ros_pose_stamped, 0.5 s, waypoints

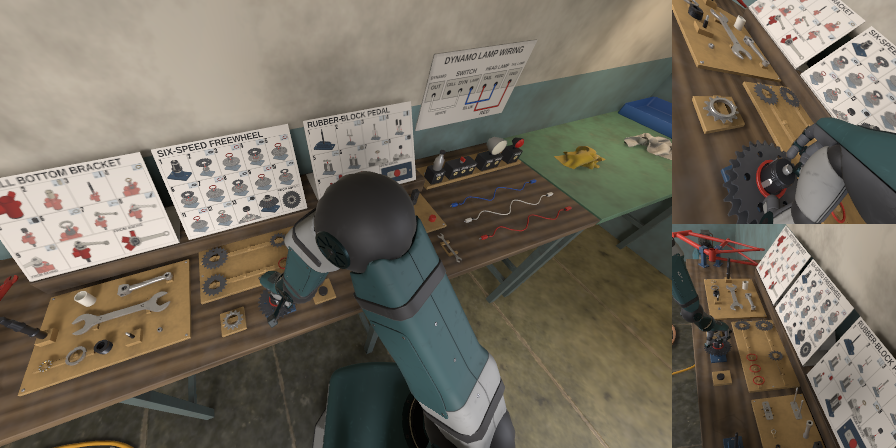R 333 389 66, 1 2 -100, 61 79 2, 35, tips 15 12 111, 15 81 112, 6 44 76. Base. Camera 17 181 796, 64 7 -77, 10 -99 0
pose: {position: {x: 0.3333, y: 0.3887, z: 0.0663}, orientation: {x: 0.320, y: 0.947, z: 0.011, w: 0.001}}
gripper: {position: 0.0352}
thumb: {thumb_x: 0.0153, thumb_y: 0.0123, thumb_z: 0.1110}
index: {index_x: 0.0150, index_y: 0.0812, index_z: 0.1120}
middle: {middle_x: 0.0063, middle_y: 0.0438, middle_z: 0.0761}
base: {forward: 0.0000, left: 0.0000, turn_left: 0.000}

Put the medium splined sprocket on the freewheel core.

pose: {position: {x: 0.3334, y: 0.3890, z: 0.0905}, orientation: {x: 0.319, y: 0.948, z: 0.010, w: -0.002}}
gripper: {position: 0.0351}
thumb: {thumb_x: 0.0153, thumb_y: 0.0122, thumb_z: 0.1110}
index: {index_x: 0.0153, index_y: 0.0818, index_z: 0.1117}
middle: {middle_x: 0.0063, middle_y: 0.0438, middle_z: 0.0751}
base: {forward: 0.0000, left: 0.0000, turn_left: 0.001}
